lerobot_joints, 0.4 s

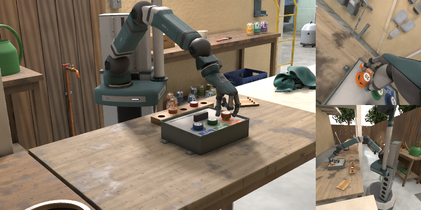R joints -48 39 75 30 -1, 515 525 81, 1 -1 -100, 66 75 0, 12, tips -3 28 124, 34 66 125, 7 45 69. Torso joints 491. Base. Camera 1771 571 511, -93 -21 -30, -21 98 -3
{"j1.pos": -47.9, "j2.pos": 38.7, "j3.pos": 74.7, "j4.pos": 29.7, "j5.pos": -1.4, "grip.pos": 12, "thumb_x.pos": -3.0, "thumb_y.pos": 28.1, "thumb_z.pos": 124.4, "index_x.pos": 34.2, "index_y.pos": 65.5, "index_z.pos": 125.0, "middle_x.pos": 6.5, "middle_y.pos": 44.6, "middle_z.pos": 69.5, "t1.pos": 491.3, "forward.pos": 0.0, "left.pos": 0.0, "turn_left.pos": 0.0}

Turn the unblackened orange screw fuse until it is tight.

{"j1.pos": -47.9, "j2.pos": 38.7, "j3.pos": 74.7, "j4.pos": 29.6, "j5.pos": -1.4, "grip.pos": 0, "thumb_x.pos": 8.9, "thumb_y.pos": 39.0, "thumb_z.pos": 124.5, "index_x.pos": 26.2, "index_y.pos": 53.2, "index_z.pos": 122.9, "middle_x.pos": 6.5, "middle_y.pos": 44.6, "middle_z.pos": 68.7, "t1.pos": 491.3, "forward.pos": 0.0, "left.pos": 0.0, "turn_left.pos": 0.0}
